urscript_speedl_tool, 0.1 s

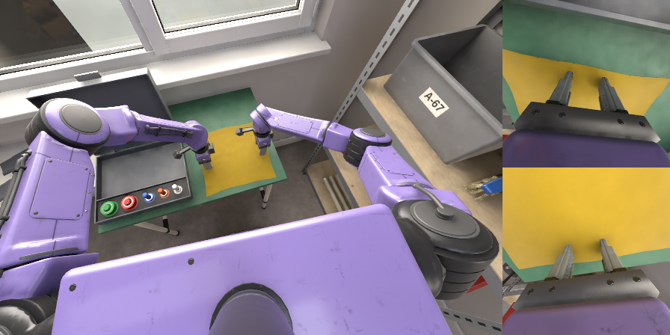R 42 750 434, 0 100 0, -27 0 96, 50. L -191 750 365, 0 100 0, -27 0 96, 50. Base. Head -11 66. Camera 763, 0 91 41, 100 0 0

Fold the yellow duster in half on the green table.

speedl(in_tool([0.000, 0.000, 0.000, 0.00, 0.00, 0.00]), a=5) # right
rq_move(119) # right
speedl(in_tool([0.000, 0.000, 0.000, 0.00, 0.00, 0.00]), a=5) # left
rq_move(120) # left
set_base([0.000, 0.000, 0.00])
set_head([0.00, 0.00])
